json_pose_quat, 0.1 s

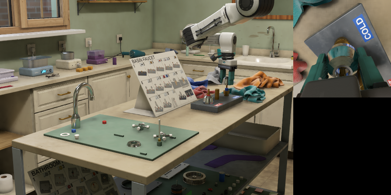R 471 -517 110, 0 0 -100, -74 67 0, 51. Base. Camera 272 1689 529, 27 -94 -23, -96 -28 0
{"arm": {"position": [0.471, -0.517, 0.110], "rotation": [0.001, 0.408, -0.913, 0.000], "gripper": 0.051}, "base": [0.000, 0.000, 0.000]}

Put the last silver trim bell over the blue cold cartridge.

{"arm": {"position": [0.471, -0.517, 0.088], "rotation": [0.001, 0.407, -0.913, 0.001], "gripper": 0.045}}
